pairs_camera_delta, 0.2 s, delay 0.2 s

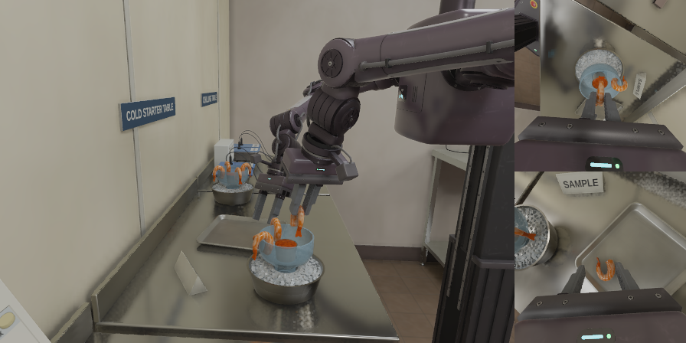R 19 129 937, -31 94 -12, -60 -9 79, 57. L 84 71 661, -19 82 53, -96 -4 -29, 15. Base. Camera 435, 2 -97 -25

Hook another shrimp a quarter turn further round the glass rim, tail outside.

R: position x=-3 y=+9 z=+3 rotation rx=+2.8 ry=-6.3 rz=+4.8 | L: position x=+0 y=+5 z=-9 rotation rx=-0.4 ry=-5.6 rz=-6.8 grip=-1 | base forward=+0 left=+0 turn_left=+0.0
